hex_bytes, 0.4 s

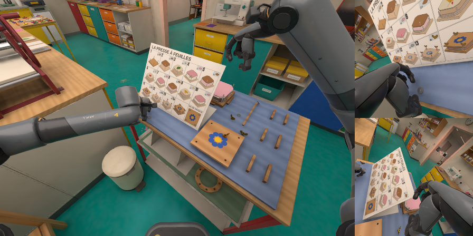R 195 205 432, 0 100 1, -18 -1 98, 25, tips 17 18 107, 27 75 109, 6 44 75, -13 40 67. L -154 486 476, 1 100 0, 0 0 -100, 18, tips 18 -23 108, 26 -70 109, 6 -44 75, -13 -40 67. Base. Head 0 47. Camera 520, 0 73 68, 100 0 0

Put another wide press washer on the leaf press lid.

800800800800800800BDB8008008008008008008008008008008008008107D893180F7FC803D0E800800800800800800800800800800800800800800800800800
